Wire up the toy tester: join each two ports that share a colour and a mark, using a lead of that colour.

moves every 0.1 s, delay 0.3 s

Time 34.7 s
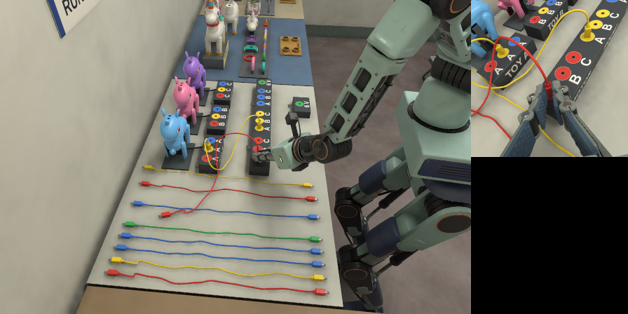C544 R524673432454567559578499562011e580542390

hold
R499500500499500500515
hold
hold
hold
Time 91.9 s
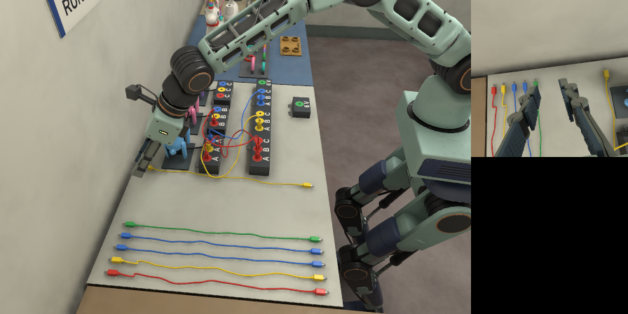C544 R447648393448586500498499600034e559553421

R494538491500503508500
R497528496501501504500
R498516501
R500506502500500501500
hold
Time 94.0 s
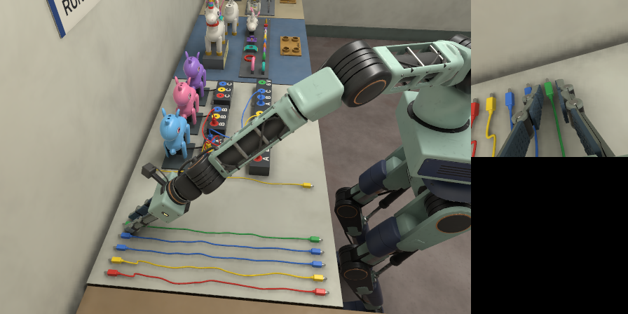C544 R439684382430571508510499599024e558582390

hold
hold
hold
hold
hold
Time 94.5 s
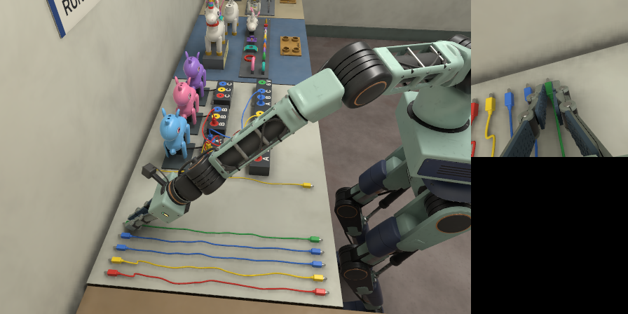C544 R439685382430571508510499599011e558582389

R502488502500501498500
R505473505500503497500
R513459514499507493500
R521454523498511488500
R528455530497514485500
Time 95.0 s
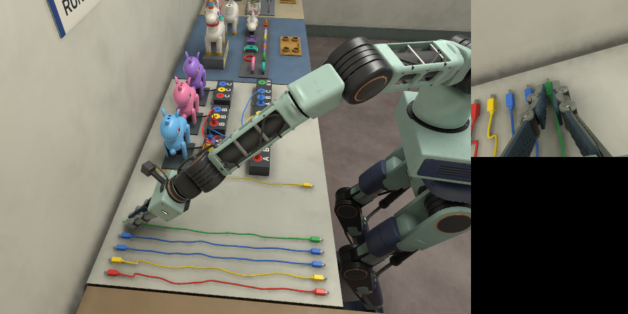C544 R440681383431572509511499599011e558581390

R534462535496517483500
R537468538494518483500
R539472541493518483500
R540478543492517484500
R541482545492517484500e508478538
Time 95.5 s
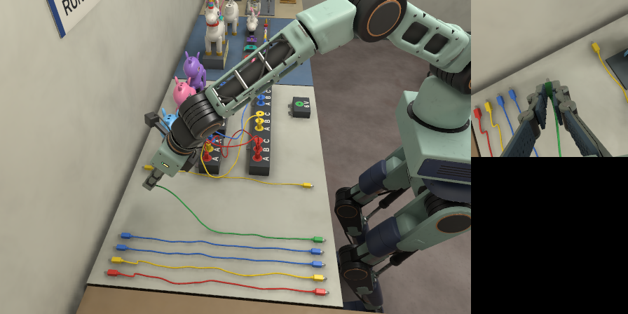C544 R454659397453587518536499593011e561558404

R543485546491517485500
R543488547490516486500
R543491547490516487500
R544493548489516488500
R545494548489516489500
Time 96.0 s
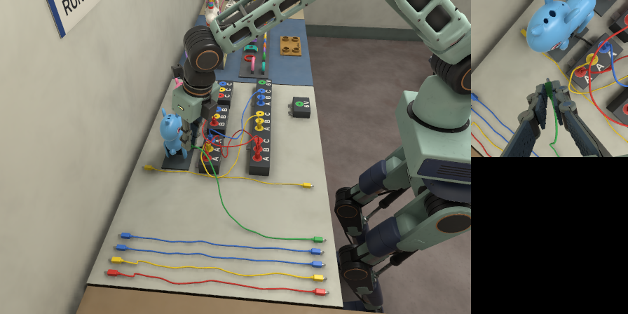C544 R477648421484598513563500578011e566543423

R545495549488516490500
R544497549488515490500
R545499549488515491500
R545500548487514492500
R546500548487514493500
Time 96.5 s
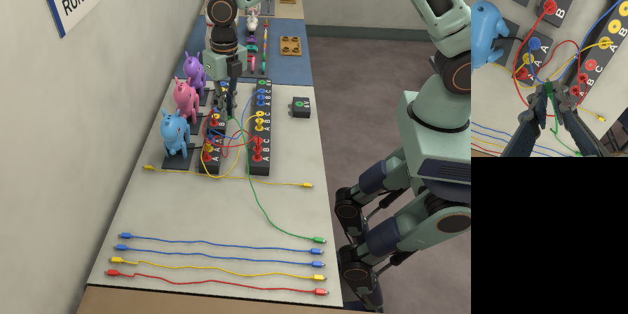C544 R501644446504600493583500556011e575534442

R546501549487515494500
R545502547487514494500
R546504548486514495500
R546505548486515496500
R546507548486515497500
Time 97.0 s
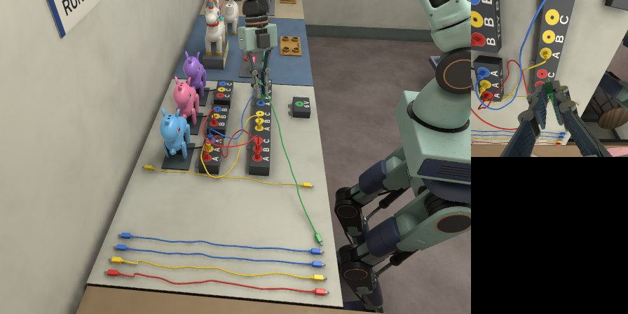C544 R526644472511594467595500531011e585531461

R545510547486514498500e519521544
R543518545486513499500
R541527541487513499500
R531536531490510500500
R521542520494507500500
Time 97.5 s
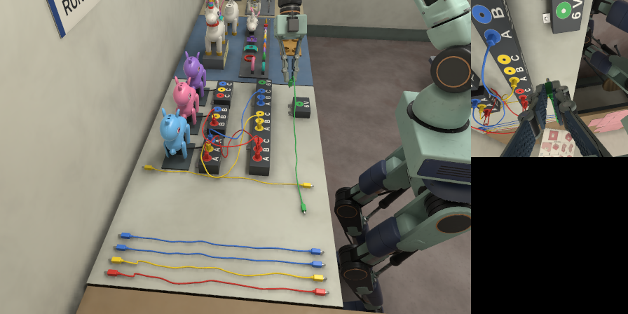C544 R552648498502580440600500503011e595538483

R510538510
R503529504500501500500
R500515501
hold
hold
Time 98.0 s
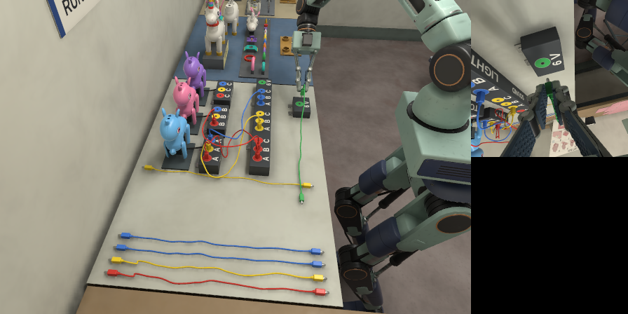C544 R564667510493571430599499490011e600557502

hold
R500500500
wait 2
R500504500
R499509501
R498510501
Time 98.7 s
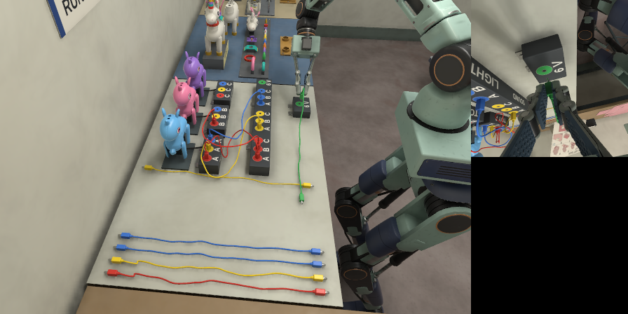C544 R564669510493571430599499490011e599559503

R499507501
R500505500
R500505500
R501504500
R501503500
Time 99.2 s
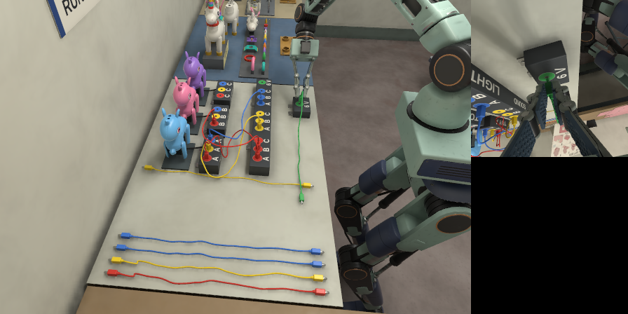C544 R564673511493571430599499490011e599562504

hold
hold
R500506500
R500511500
R500514500
R500514500
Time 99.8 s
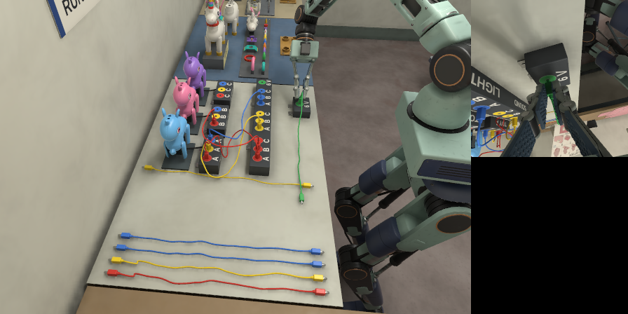C544 R564674511493571430599500489011e599563504

R501513500
hold
hold
R500506500
R500500500
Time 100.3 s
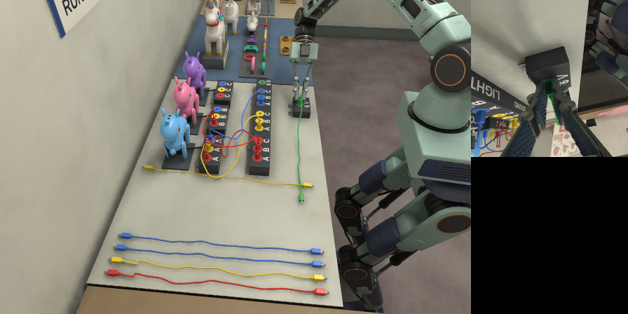C544 R564676511493570429599500490011e598566506

R500499500
hold
hold
R501499500500500500515
hold
hold
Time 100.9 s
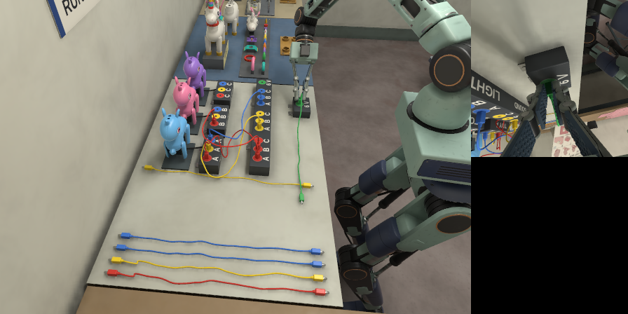C544 R564676511493571430599500489011e598564505

hold
hold
hold
hold
hold
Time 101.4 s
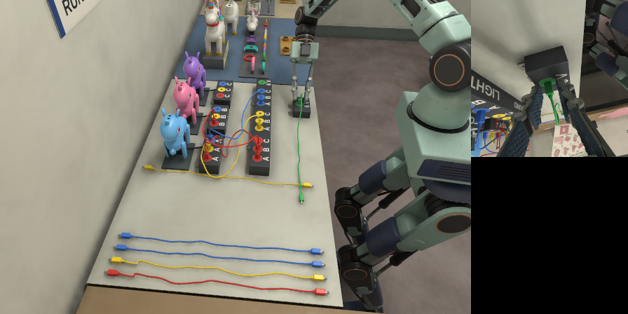C544 R564675511493571430599500489026e598563505

R500491509
R501479517
R502464518
R501456509500500500508
R498463483501500500500
R494475456501499499500
R493486443501499499500
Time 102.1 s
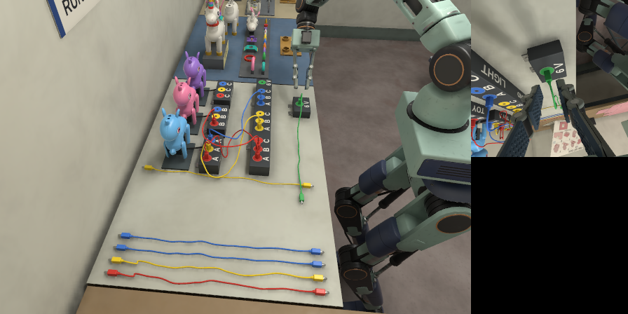C544 R564664517493571430599500489026e600561504

R493492441502499500500
R494496441
R494497439501499500500
R493499440501499499500e502478474
R493500441501500499500
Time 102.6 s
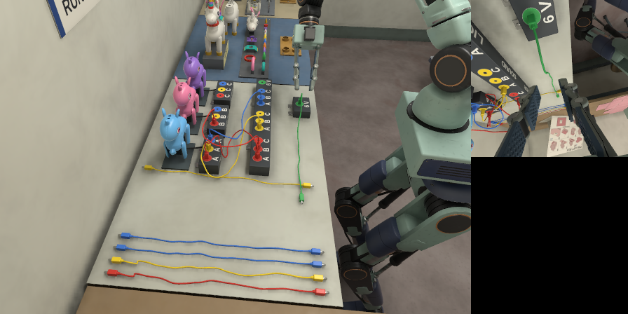C544 R561653488494574433600500490034e601538486

R493501441501500500500
R494502440501499500500
R494504440501499500500
R493506441501500500500
R493508442501500500500
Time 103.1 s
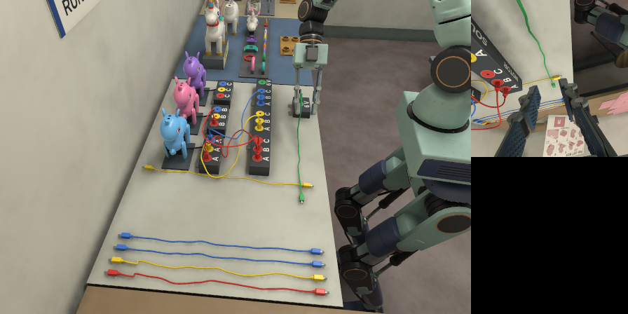C544 R557653458495576435600499491034e601529474

R493511442501499500500
R493517444
R494523446501500500500
R495528455
R495532465501500501500
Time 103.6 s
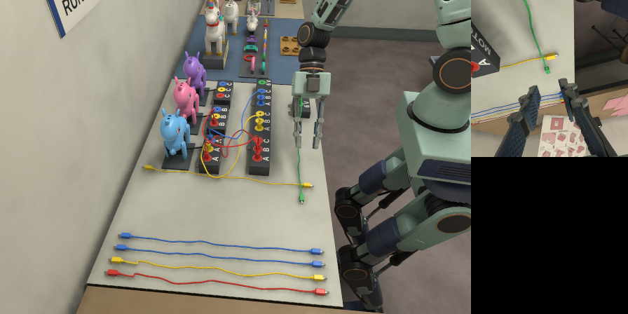C544 R553658425496577437600499493034e597525463

R496530480
R498523492
R499514498
hold
hold
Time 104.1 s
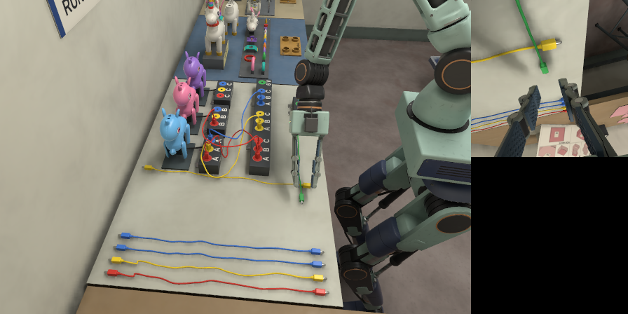C544 R551674406497578438600499493034e582535463

hold
R499507502494500500494
R499515503489500501491e492533538
R499518503491500501500
R500516501
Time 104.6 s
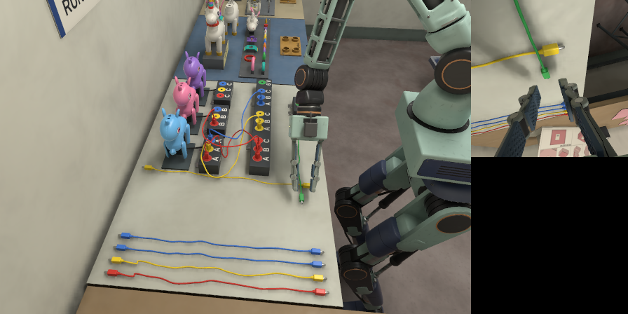C544 R551676406496578437600499493034e580538466

R501511499
R500507501
hold
hold
R500502501501500500490
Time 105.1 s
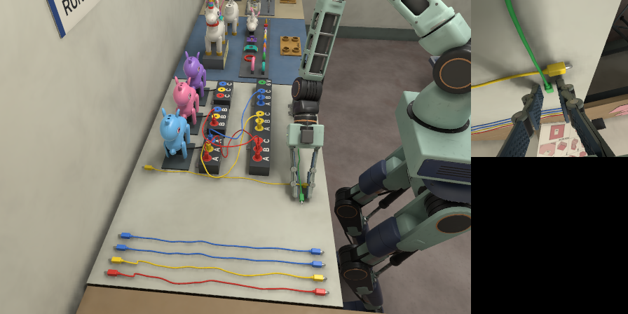C544 R551684407496571429600499493025e576552478

R500502501501500500490
R500502501501500500490
R499502501501500500480
hold
hold
hold
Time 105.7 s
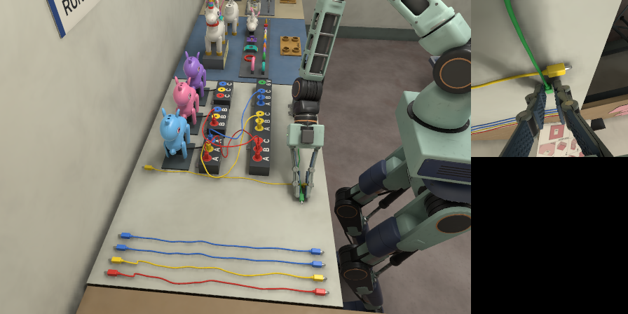C544 R551684407496571429600500493015e576552479

hold
hold
hold
R499489503501501500500
R499475509503501500500
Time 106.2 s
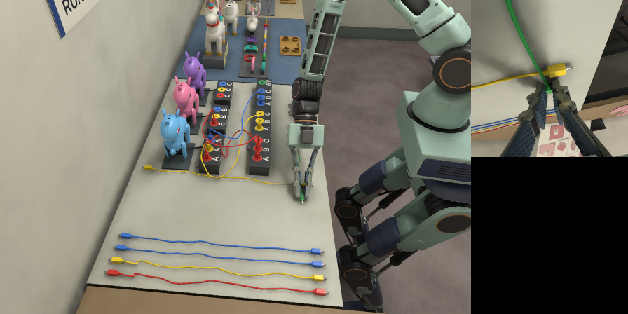C544 R551684407496571429600500494011e576552478

R500463522507502499500
R500461535511504498500
R498464545513505498500
R498470551514505498500
R497476557515504497500
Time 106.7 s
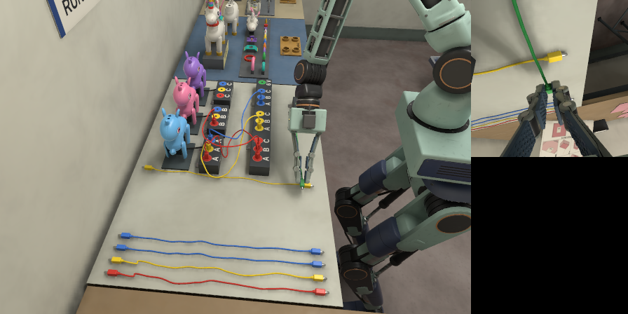C544 R551672414494576435600500490011e583540472

R498482559514504497500
R497487561514505497500
R497490561513505497500
R496492561513504497500
R496494562513504497500
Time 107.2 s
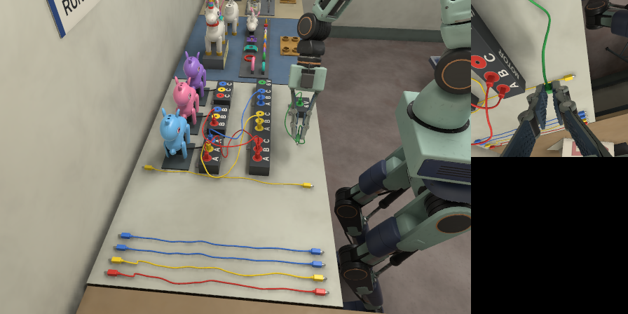C544 R550658444492590458598500481011e599521455

R496496562514505496500
R496497562514505496500
R495498562514505496500
R493499562514505496500
R491500562516505495500
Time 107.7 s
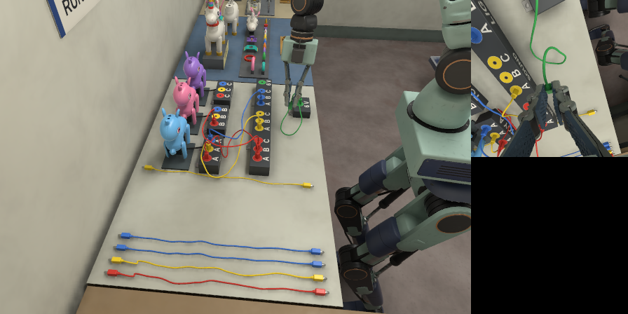C544 R548654477495598481596499472011e600521454

R490501561517506494500
R486501558520507493500
R483502556523508491500
R478505550526509488500
R474508543527510487500
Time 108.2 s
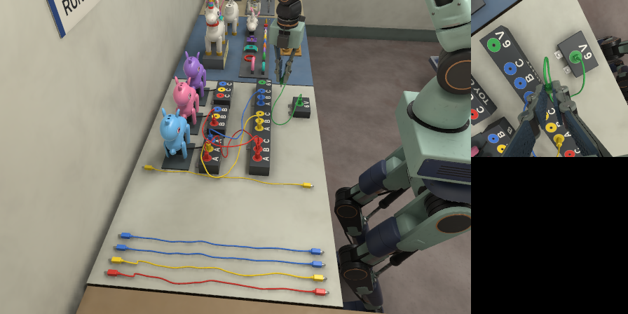C544 R544654510505600508593499462011e590526456

R475515534525509487500
R479523526521507489500
R486527516514503493500
R494525507507501497500e485529499
R499516502
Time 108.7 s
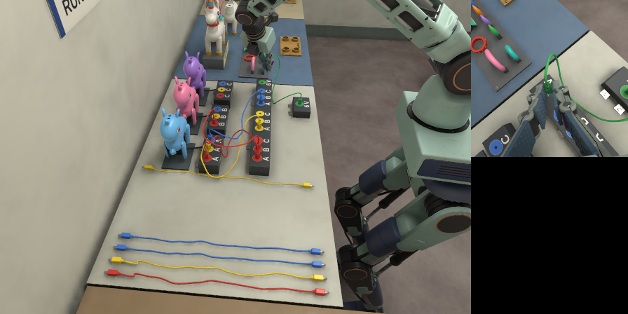C544 R533658534531583546584498446011e564549448

hold
hold
R500500499
hold
hold
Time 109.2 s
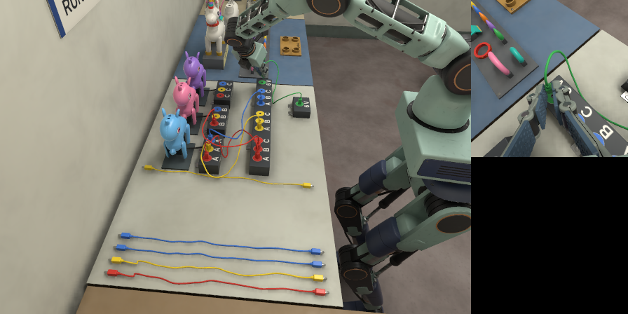C544 R530667537536577553583500444011e555563446

R498503498501500498500
R497506497502500497500
R498508497
R499506499
R500505500
R500506500
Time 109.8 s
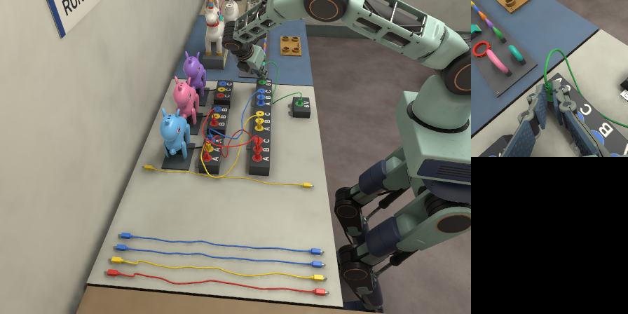C544 R529669536538575554583498444011e553567445

R500506500
R501506500500500500500
hold
hold
R500509499
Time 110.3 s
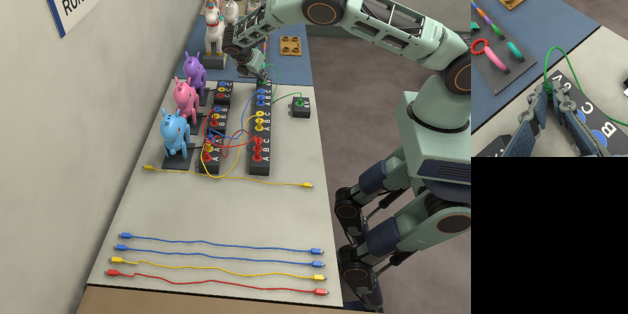C544 R529671536538575554583499444011e553568445

R500515499
R500519499
R500521499
R500518499
hold
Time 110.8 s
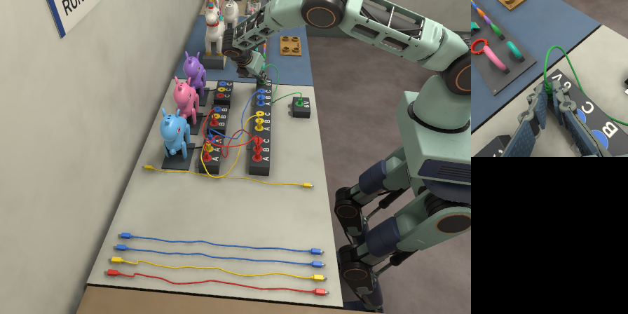C544 R529673536538574555583499444011e552570445

hold
R500509499
R500501499
R500499499
hold
hold
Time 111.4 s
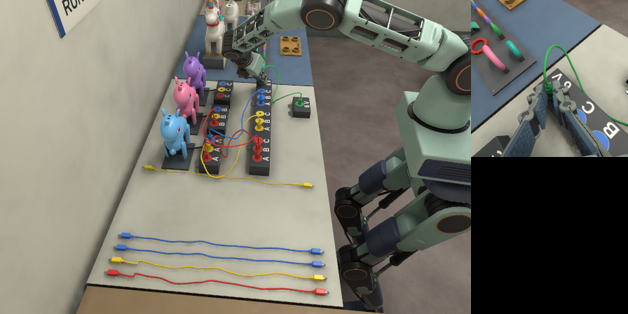C544 R529673536538574556583499444011e552571445

R500499499500500500515
hold
hold
hold
hold
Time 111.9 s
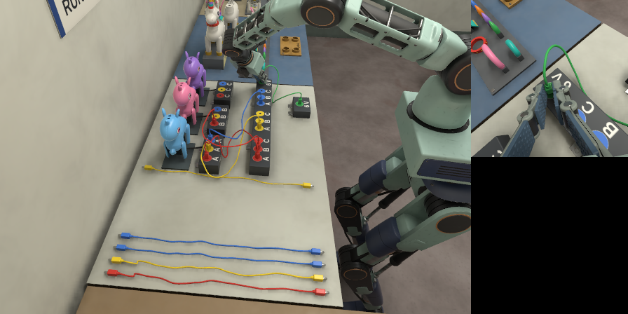C544 R529673536537575555583499444017e552569445

hold
R495490493
R490478484499499500500
R489466472497495502500
R492462465494491504508
R499470459488484505500
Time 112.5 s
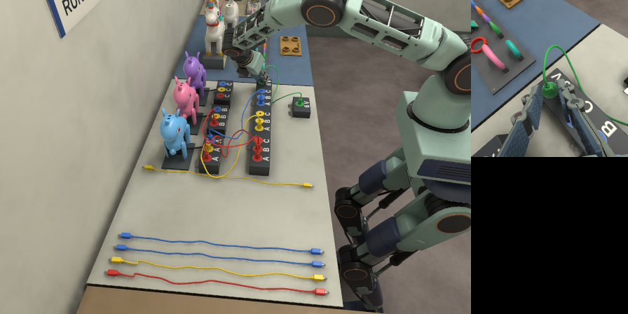C544 R529671535538575554583499444026e553568444

R508485456483478506500
R514495454481475506500
R516500454481474504500
R516502454480474502500
R516503453479475500500
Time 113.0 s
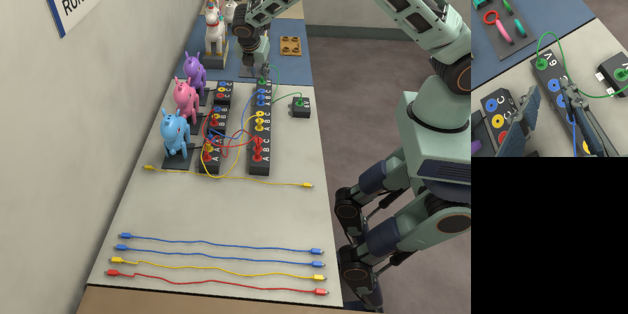C544 R526656515518586547594498467034e567542437

R515503452479475498500
R515504452480475497500
R514505452481475495500
R514506452481475493500
R514507450481475491500
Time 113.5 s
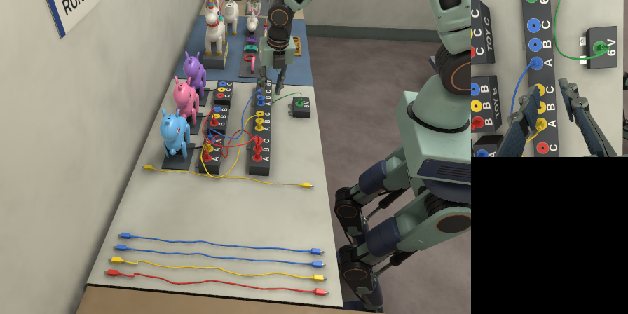C544 R535657489499599516599498515034e589525446

R513507449482475489500e488511516
R512507449484475488500
R512508450485475487500
R513508448486475485500
R512509449488475484500
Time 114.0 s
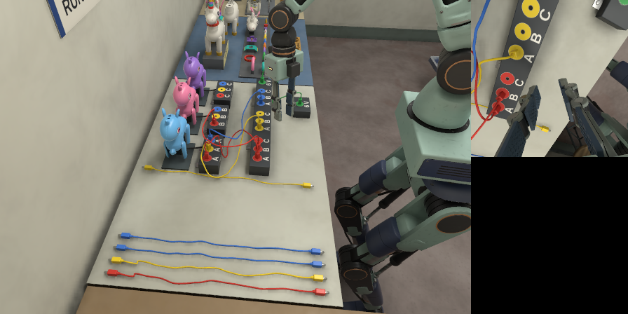C544 R542659461512598485580499560034e590526454

R512510448490475483500
R512512449492476483500
R511517453494479485500
R509522461496482487500
R506524474498488491500
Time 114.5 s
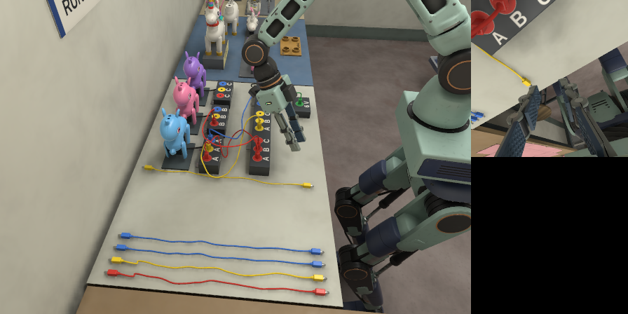C544 R549664433549584477543500590034e573539453

R503523487499494496500
R502514496499498499500
hold
hold
hold
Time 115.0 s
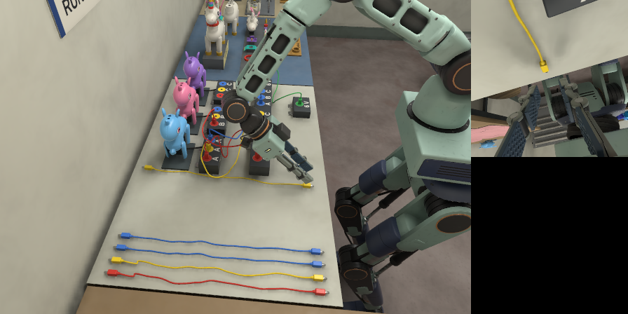C544 R553675415571570489515500599034e557558442

R498507501500500501494
R497515501500501501491
R498518501
R499516501
R500512500
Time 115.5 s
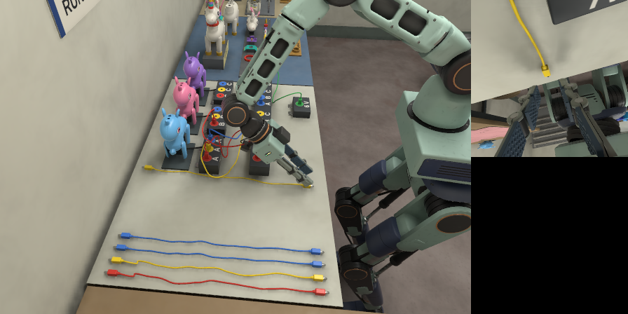C544 R553677415570570489515501599031e556559442

R500507500
hold
R500503500
R500503500500500500490
R500503500500500501490
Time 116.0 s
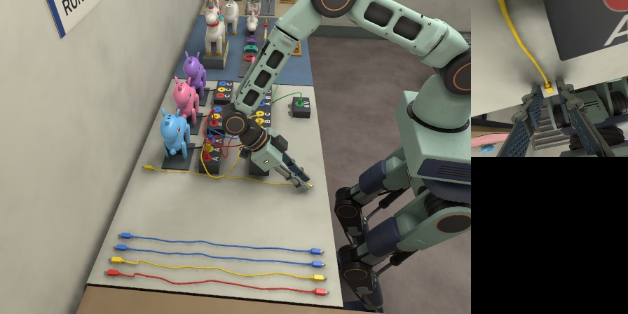C544 R552684416570570489515500599025e554565442

R500503500500500501490
R500503500500500501479
hold
R500502500500500500500
hold
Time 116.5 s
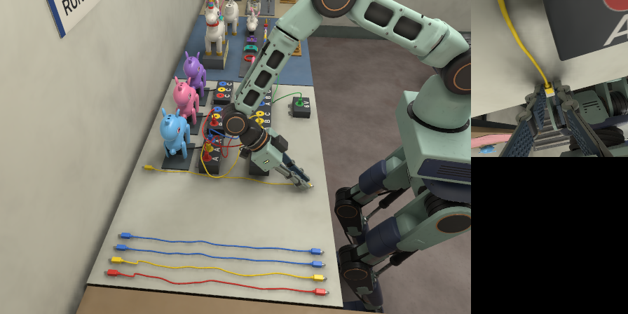C544 R552684416570570489515500599015e554565442

hold
hold
hold
R500488497500500501500
R501473493500499502500
R504457484501496504500e519463493
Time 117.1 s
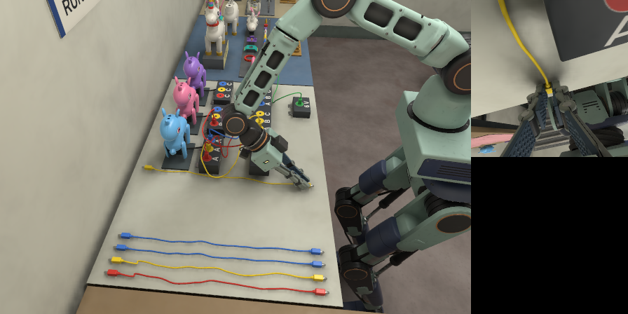C544 R552684416570570489515500599011e554565442

R506449474501494506500
R508449464501493507500
R510453456500493508500
R511459450500492510500
R512464445500492511500
